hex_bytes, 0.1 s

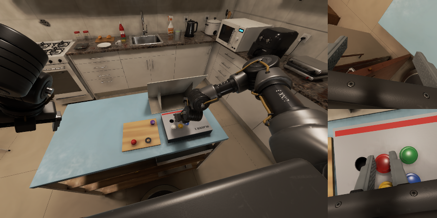R 99 579 441, -18 82 54, 95 0 32, 23. L -417 294 169, -62 78 -9, 62 55 56, 110. Base. Camera 675, 0 75 66, 100 0 0

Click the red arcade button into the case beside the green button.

7D0801835800800800FF4800800800800800800000800800800
